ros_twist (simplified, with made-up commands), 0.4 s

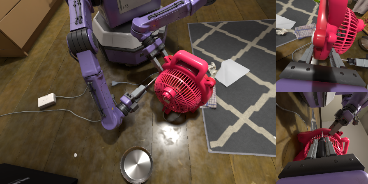R 492 -191 148, -29 96 0, -13 -4 99, 25. L 458 -40 202, 72 19 -67, 26 -97 1, 54. Camera 807 -334 720, -48 18 -86, 50 86 -10

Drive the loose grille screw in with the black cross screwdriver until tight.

right_twist: {linear: {x: 0.005, y: 0.003, z: 0.007}, angular: {x: -0.56, y: 1.86, z: -0.01}}
right_gripper: {position: 0.000}
left_twist: {linear: {x: 0.000, y: 0.000, z: 0.000}, angular: {x: 0.00, y: 0.00, z: 0.00}}
left_gripper: {position: 0.014}
